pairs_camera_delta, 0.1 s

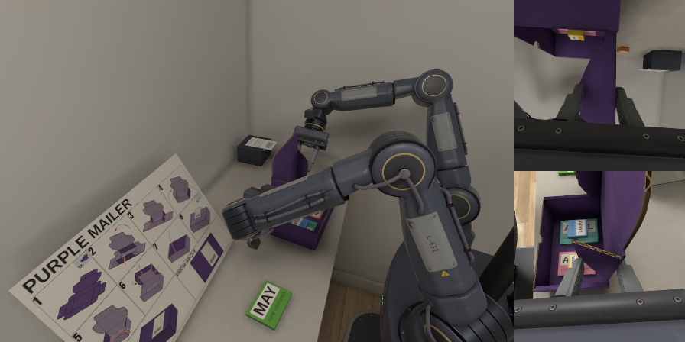R 144 -18 928, -34 93 -11, -89 -28 36, 42. L 63 66 794, 42 -15 89, -89 -28 37, 42. Base. Camera 628, 0 -84 -54

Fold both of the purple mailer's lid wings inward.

R: position x=+0 y=+0 z=+0 rotation rx=+0.0 ry=+0.1 rz=+0.1 grip=-1 | L: position x=+0 y=+0 z=+0 rotation rx=+0.1 ry=-0.1 rz=+0.0 grip=-1
